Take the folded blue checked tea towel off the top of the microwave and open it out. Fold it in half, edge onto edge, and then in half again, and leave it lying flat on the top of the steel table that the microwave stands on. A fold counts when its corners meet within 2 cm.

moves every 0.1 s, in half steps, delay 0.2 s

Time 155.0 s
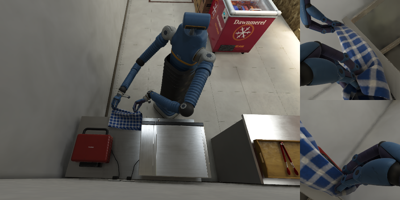C561 R408834408472538412491408463001t516528645i522545643m505543643r489542638e468842577 L466831395480520404598503481000t512462644i526454643m503450646r489456638e572752368

L501494490533500493500e532484486
L501496490533500493500
L501492490529500494500
L501496494518500498500
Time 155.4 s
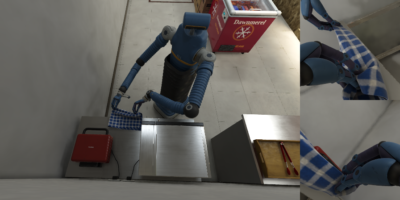C561 R408834408472538412491408463001t516528645i522545643m505543643r489542638e468842577 L465832394482545412598502481000t512462644i526454643m503450646r489456638e580748364

hold
L502498502502500500500
hold
hold
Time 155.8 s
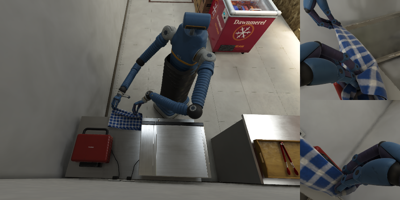C561 R408834408472538412491408463001t516528645i522545643m505543643r489542638e468842577 L465832392484557420598503482000t512462644i526454643m503450646r489456638e584747362

hold
hold
hold
L501496504
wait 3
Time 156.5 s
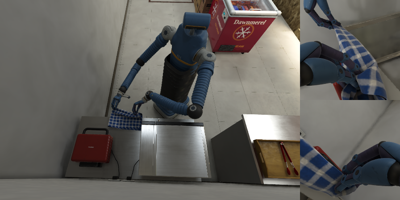C561 R408834408472538412491408463001t516528645i522545643m505543643r489542638e468842577 L465832393484558420598503482000t512462644i526454643m503450646r489456638e585747362

L503500508484500502500
L504504514471500506500
L504506516465500507500e454522520
L504504516463500507500e454518520
